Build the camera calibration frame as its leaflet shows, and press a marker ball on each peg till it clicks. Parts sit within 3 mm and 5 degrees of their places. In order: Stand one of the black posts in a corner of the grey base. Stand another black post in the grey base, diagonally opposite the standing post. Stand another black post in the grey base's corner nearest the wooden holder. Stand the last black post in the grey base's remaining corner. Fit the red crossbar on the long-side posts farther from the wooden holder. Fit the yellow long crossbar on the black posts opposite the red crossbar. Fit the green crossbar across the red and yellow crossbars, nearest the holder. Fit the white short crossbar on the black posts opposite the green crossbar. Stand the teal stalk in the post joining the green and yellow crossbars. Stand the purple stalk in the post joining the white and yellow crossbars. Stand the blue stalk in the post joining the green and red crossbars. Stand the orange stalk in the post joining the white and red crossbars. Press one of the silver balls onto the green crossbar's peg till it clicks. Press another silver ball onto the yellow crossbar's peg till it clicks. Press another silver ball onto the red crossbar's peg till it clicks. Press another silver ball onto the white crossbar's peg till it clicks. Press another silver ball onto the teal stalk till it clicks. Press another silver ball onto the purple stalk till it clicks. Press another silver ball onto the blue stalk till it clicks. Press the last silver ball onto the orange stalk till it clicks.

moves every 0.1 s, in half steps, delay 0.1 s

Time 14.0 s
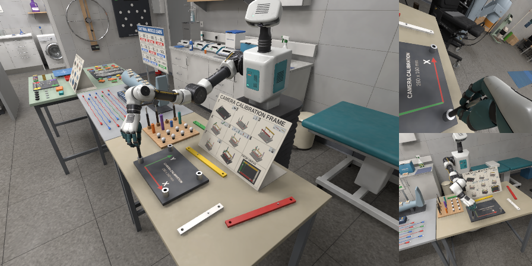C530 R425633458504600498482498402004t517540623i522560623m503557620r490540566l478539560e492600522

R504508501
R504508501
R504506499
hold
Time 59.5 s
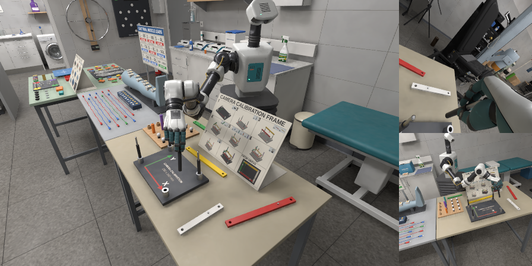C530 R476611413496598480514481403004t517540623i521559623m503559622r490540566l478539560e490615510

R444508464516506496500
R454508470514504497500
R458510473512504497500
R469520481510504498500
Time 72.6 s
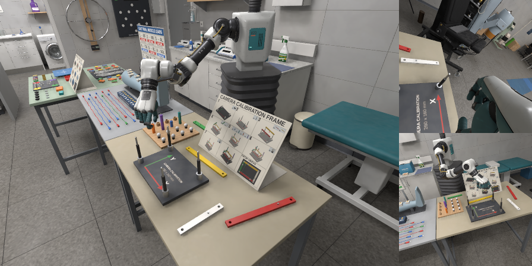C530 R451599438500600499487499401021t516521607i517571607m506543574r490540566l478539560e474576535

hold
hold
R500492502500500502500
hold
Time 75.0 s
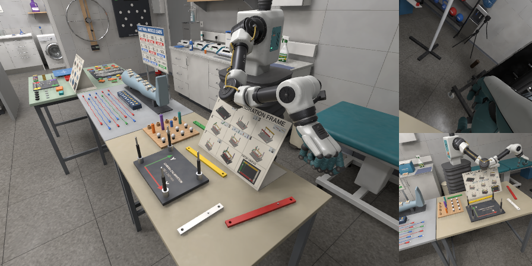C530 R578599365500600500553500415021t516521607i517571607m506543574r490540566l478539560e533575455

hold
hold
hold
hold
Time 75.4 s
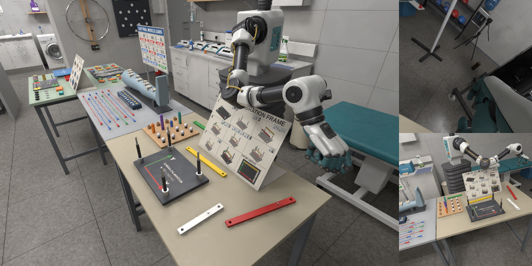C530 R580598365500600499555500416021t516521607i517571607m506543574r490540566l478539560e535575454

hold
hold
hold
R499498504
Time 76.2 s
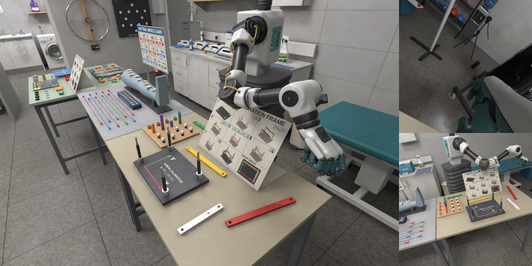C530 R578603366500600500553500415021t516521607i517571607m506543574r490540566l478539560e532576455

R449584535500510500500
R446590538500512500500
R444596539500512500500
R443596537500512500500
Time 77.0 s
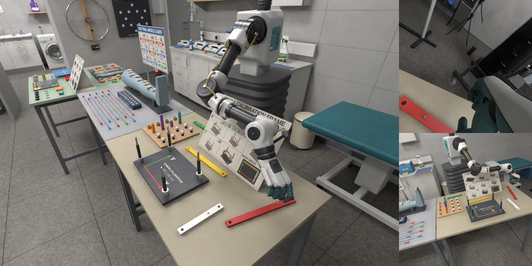C530 R557640379500600500540500408021t516521607i517571607m506543574r490540566l478539560e510580471

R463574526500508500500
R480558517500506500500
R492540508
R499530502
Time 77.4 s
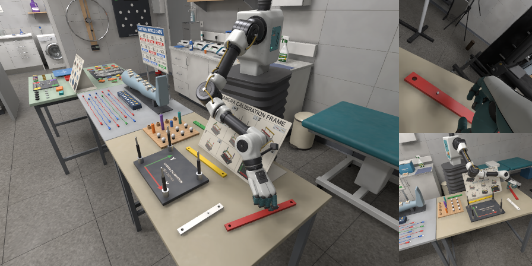C530 R550654383500600500535500406021t516521607i517571607m506543574r490540566l478539560e509585477

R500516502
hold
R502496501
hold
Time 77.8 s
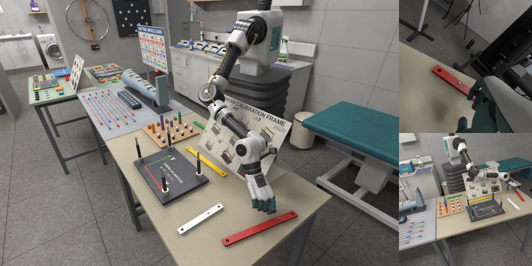C530 R550657383500600500535500406021t516521607i517571607m506543574r490540566l478539560e511587478

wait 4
R502496501
hold
hold
R495490495
R486482487500502500500
R479474481
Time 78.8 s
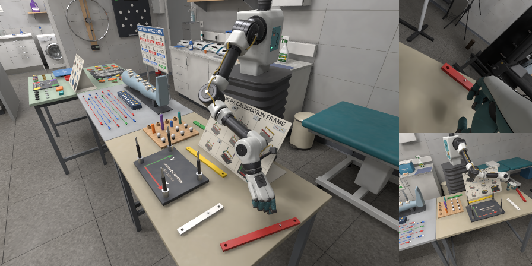C530 R550657383500600500535500406021t516521607i517571607m506543574r490540566l478539560e511587478

R474472480500504500500
R474474480
R479478482
R489484490
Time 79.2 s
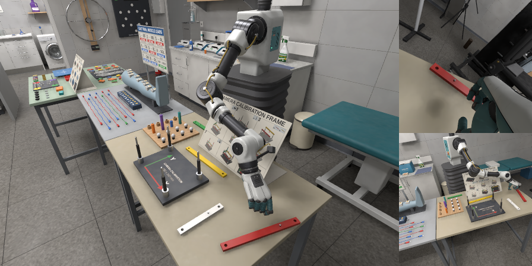C530 R545652379500600500533500406021t516521607i517571607m506543574r490540566l478539560e509583475

hold
hold
hold
B503500500
B512498500
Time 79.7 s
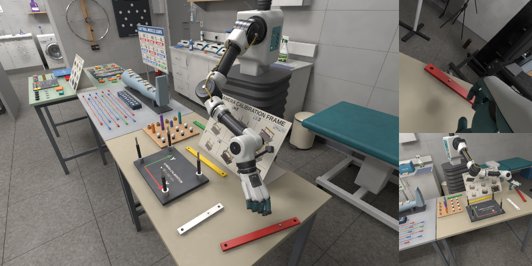C530 R543651377500600500533500406021t516521607i517571607m506543574r490540566l478539560e508581474

B523496501
B530496501
B528496501
B519497500
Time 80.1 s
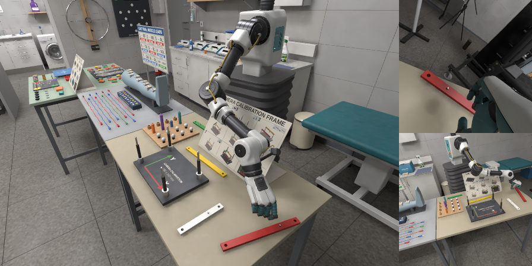C530 R548651371500600500533500406021t516521607i517571607m506543574r490540566l478539560e514582467

hold
hold
hold
hold
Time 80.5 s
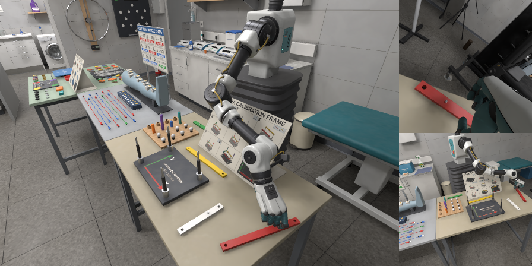C530 R552651366500600500533500406021t516521607i517571607m506543574r490540566l478539560e515581463

hold
hold
hold
hold
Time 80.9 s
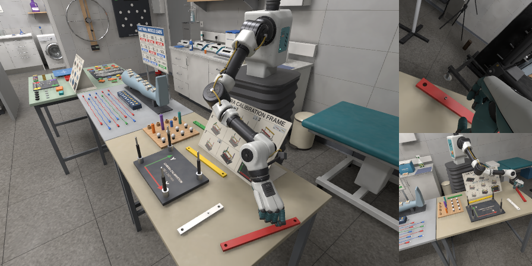C530 R551651367500600500533500406021t516521607i517571607m506543574r490540566l478539560e516582463

hold
R484496492500502500500
R468500479
R464510472498504500500
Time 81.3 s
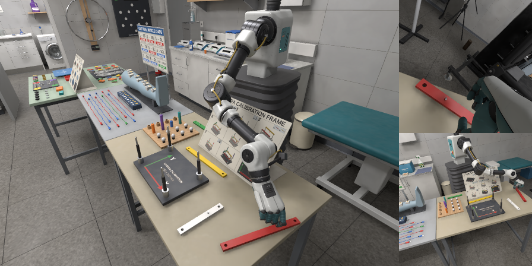C530 R551651366500600500533500406021t516521607i517571607m506543574r490540566l478539560e517581463

R470520477
R483526488
R495524497
R500514502
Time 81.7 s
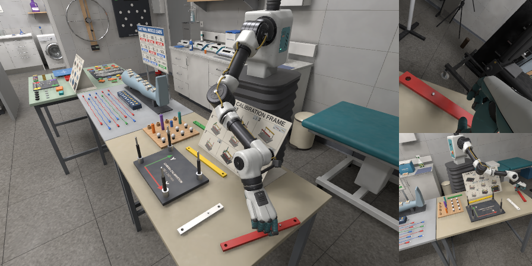C530 R544655361500600500531500405021t516521607i517571607m506543574r490540566l478539560e521582460

hold
hold
hold
R502500501
R502506501
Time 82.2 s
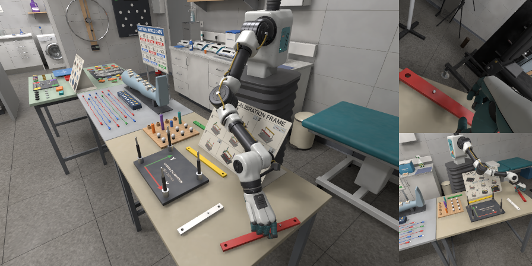C530 R544657361500600500531500405021t516521607i517571607m506543574r490540566l478539560e523583460

R502508501
R503508503
R502508501
R502510501
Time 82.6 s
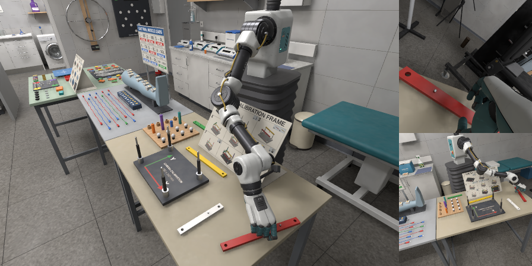C530 R545659361500600500531500405021t516521607i517571607m506543574r490540566l478539560e525584460

R502508501
R503508503
R501508504
R501508504
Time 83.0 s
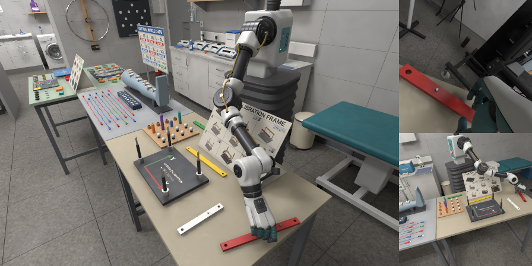C530 R545662361500600500531500405021t516521607i517571607m506543574r490540566l478539560e527586459

R501508504
R503508503
R502508501
R500508502
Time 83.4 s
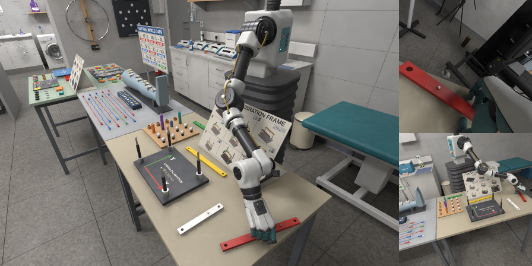C530 R545664361500600500531500405021t516521607i517571607m506543574r490540566l478539560e529586459

hold
R501496504t501501500i500501501
hold
Ri500501501
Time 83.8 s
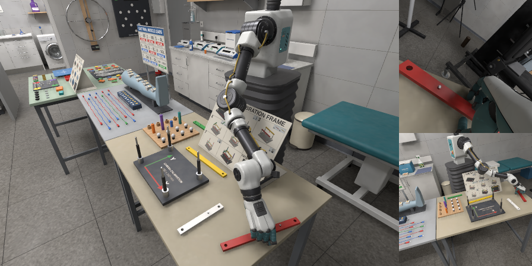C530 R545665361500600499531499405021t516522606i517571607m506543574r490540566l478539560e530587458

hold
hold
hold
Rt500503500i500497501
Rt500505500i500495500
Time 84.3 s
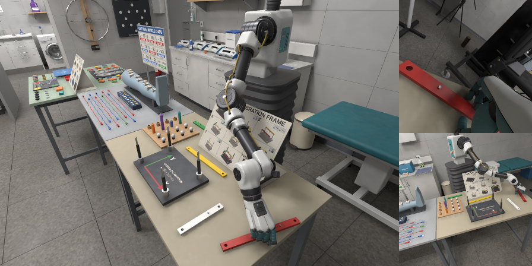C530 R545665361500600499531499405020t517522606i517571607m506543574r490540566l478539560e530587458

hold
Ri500495500
Rt500502500i500495500
hold
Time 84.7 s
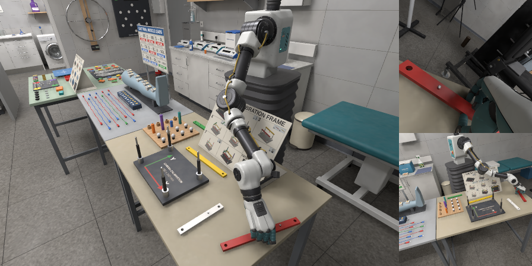C530 R545665361500600499531500405013t517527606i517566607m506543574r490540566l478539560e530587458

Rt500497500i501495500
Rt500501499i500497499
Rt501507497i501493497m500500497r500500497l501500498
R501498504t501513495i502491495
Rm500500497r500500497l501501497
Rt501513495i502488495m500500497r500500497l501500497
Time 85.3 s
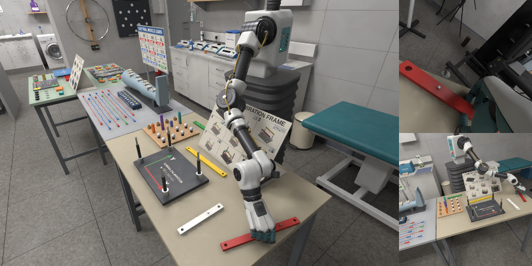C530 R545665361500600500531500405011t517528606i518563607m506544572r490540564l479539558e530587458

Rm500500497r500500497
Rm500500497r500500497l500500498
Ri502487494m500500497r500500497l500500498
hold
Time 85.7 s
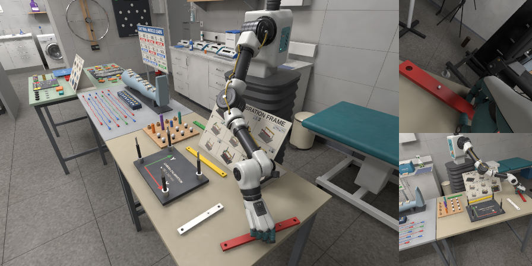C530 R545665361500600499531499405010t517529607i518563608m506544568r490540561l479539555e530587458

Rm500500497r500501497l500501498
hold
Rm500500498l502498501
Rl501498501
hold
Rl501500501
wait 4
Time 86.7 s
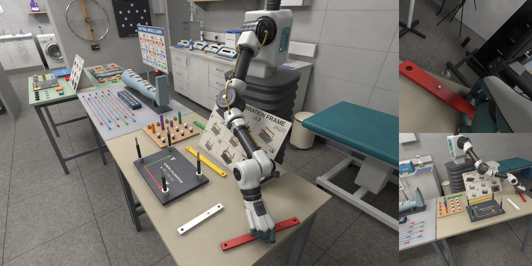C530 R545665361500600499531500405010t517529607i518563608m506544564r490541558l480538554e530587458

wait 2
R502486501
R500472502500502500500
R498452499500510500500
R492434494500518500500
R485416489500528500500
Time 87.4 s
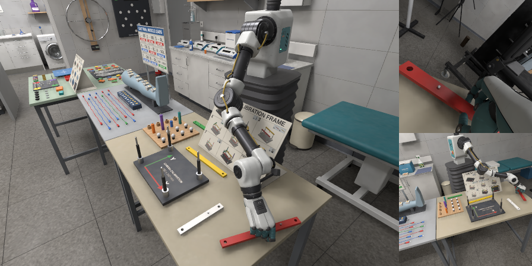C530 R544661361500600500529500404010t517529607i518563608m506544564r490541558l480538554e527585459

R478404485500536500500
R473400482500540500500
R470400480500542500500
R470398480500542500500
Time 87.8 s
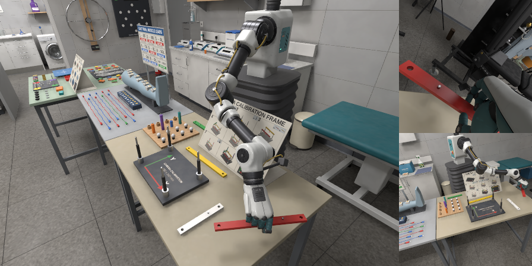C530 R540645358500600500508500400010t517529607i518563608m506544564r490541558l480538554e517579459

R472398480502542500500
R473402482502540500500
R475406481500538500500
R478420487500532500500
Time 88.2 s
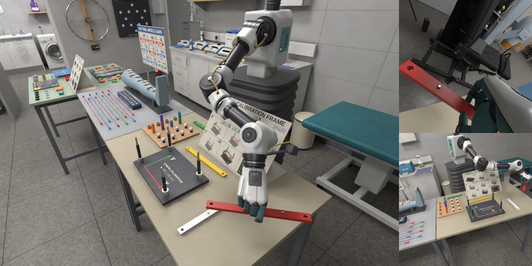C530 R534626353500600500479500402010t517529607i518563608m506544564r490541558l480538554e512568454

R483436490500526502500
R491462496
R498482500500506500500
hold
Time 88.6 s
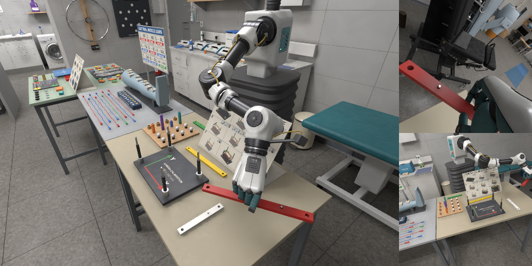C530 R531614351500600500462500407010t517529607i518563608m506544564r490541558l480538554e512563451

R501494504500500500500
hold
B497501497
B487503487
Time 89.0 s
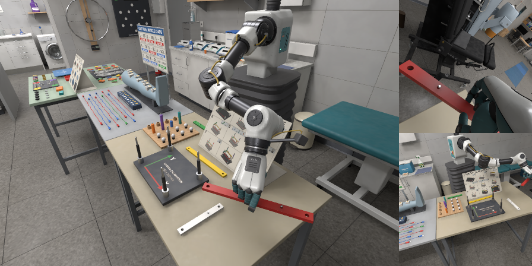C530 R531614351500600500462501408010t517529607i518563608m506544564r490541558l480538554e512562451

B473507473
B460511460
B450514449
B443516442
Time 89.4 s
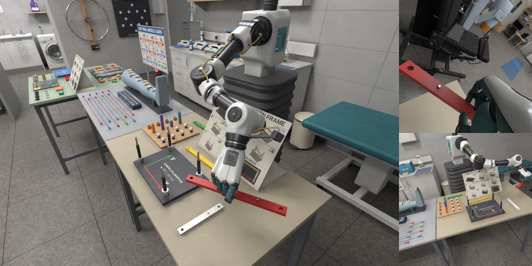C530 R513615363500600501456501410010t517529607i518563608m506544564r490541558l480538554e499561466

B440517439
B441516440
B447515445
B455513453
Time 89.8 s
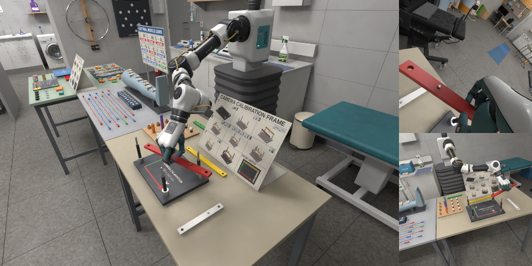C530 R469613404500600500441500419010t517529607i518563608m506544564r490541558l480538554e476562506

B465510464
B479506478
B492502491
hold
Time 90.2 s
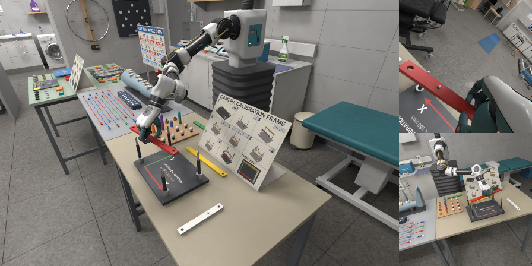C530 R448613433501600500432500426010t517529607i518563608m506544564r490541558l480538554e466563531

hold
hold
hold
hold
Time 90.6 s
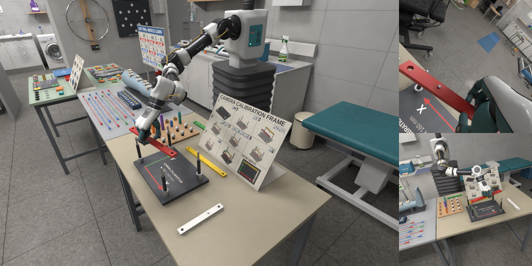C530 R448615431501600501432501427010t517529607i518563608m506544564r490541558l480538554e465563532

hold
hold
hold
R490496494500512500500
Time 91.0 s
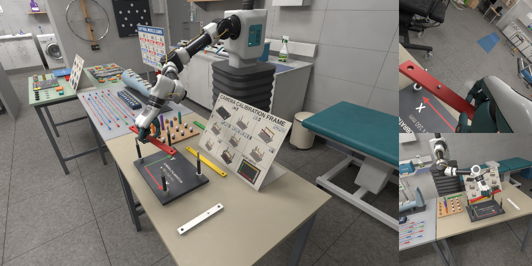C530 R447614432500600500432500427010t517529607i518563608m506544564r490541558l480538554e465562532

R479494491500524502500
R477500491500530500500
R482506492500530502500
R491516496500520502500
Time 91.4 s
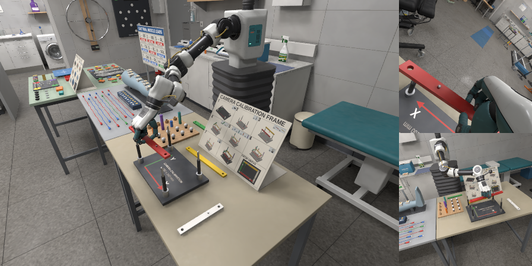C530 R444614430500600500423501436010t517529607i518563608m506544564r490541558l480538554e471568528

R498524500500510502500
R501524504
R501518504498502500500
R501508504
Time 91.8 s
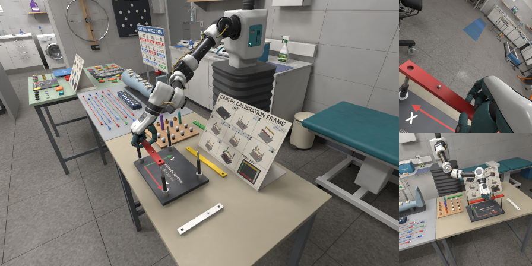C530 R442619429500600501418501443010t517529607i518563608m506544564r490541558l480538554e477572524

hold
hold
hold
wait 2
R501494504
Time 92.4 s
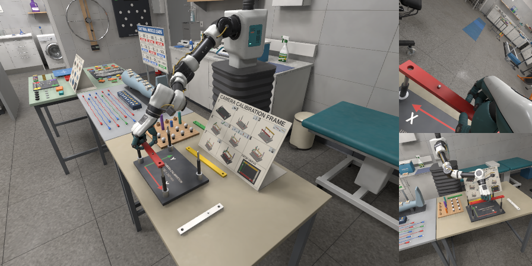C530 R442620429500600500417500444010t517529607i518563608m506544564r490541558l480538554e478573524

R501494506
hold
R501494504
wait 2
R503498503500498500500
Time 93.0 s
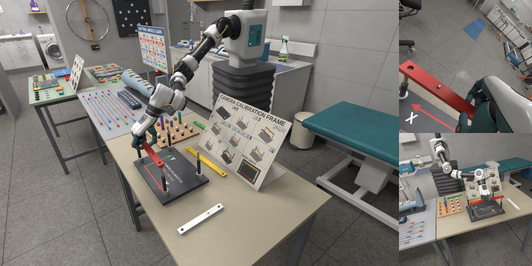C530 R442620430500600500417500444010t517529607i518563608m506544564r490541558l480538554e477573525

R503502503498496499500
R503502503
R501500504498498499500
hold
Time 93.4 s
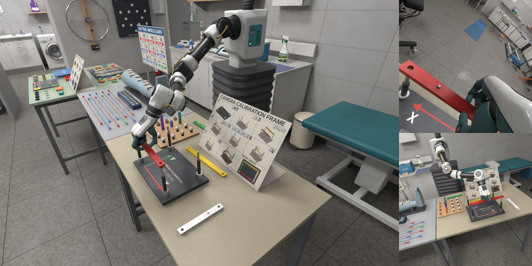C530 R442621430500600499418500442010t517529607i518563608m506544564r490541558l480538554e476573526

hold
hold
R502496501
R502500501
R505504503
